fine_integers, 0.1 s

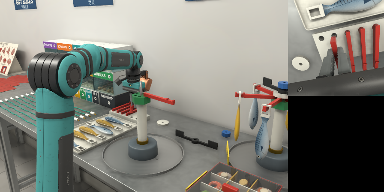R 541 450 84, 0 0 -100, -36 93 0, 9. Base. Camera 40 -677 528, 42 85 -31, 89 -45 -3
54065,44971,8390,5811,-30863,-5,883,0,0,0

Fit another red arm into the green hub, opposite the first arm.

52693,42042,15421,8475,-30225,10,0,0,0,0
